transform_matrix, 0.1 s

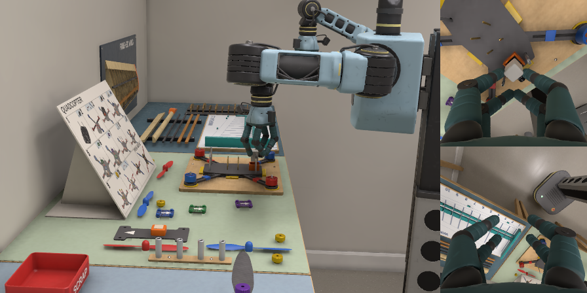R 326 -424 254, 0 0 -100, -70 71 0, 42, tips 19 -29 131, 19 29 131, -19 29 131, -19 -29 131. L 375 -2 80, -1 3 -100, -48 -87 -2, 24, tips 19 20 131, 19 -21 131, -19 -6 127, -19 7 127. Base. Camera 9 1534 509, 29 -92 -26, -95 -31 2
right matrix: -0.712 -0.702 0.003 0.326 -0.702 0.712 0.000 -0.424 -0.002 -0.002 -1.000 0.254; gripper: 0.042; thumb: 0.019 -0.029 0.131; index: 0.019 0.029 0.131; middle: -0.019 0.029 0.131; ring: -0.019 -0.029 0.131
left matrix: 0.875 -0.484 -0.015 0.375 -0.483 -0.875 0.029 -0.002 -0.027 -0.018 -0.999 0.080; gripper: 0.024; thumb: 0.019 0.020 0.131; index: 0.019 -0.021 0.131; middle: -0.019 -0.006 0.127; ring: -0.019 0.007 0.127
base: 0.000 0.000 0.000

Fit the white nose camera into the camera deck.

right thumb: 0.019 -0.030 0.131
left matrix: 0.875 -0.483 -0.015 0.375 -0.483 -0.875 0.029 -0.003 -0.027 -0.019 -0.999 0.078; gripper: 0.010; thumb: 0.019 0.007 0.127; index: 0.019 -0.002 0.124; middle: -0.019 -0.001 0.125; ring: -0.019 0.003 0.125
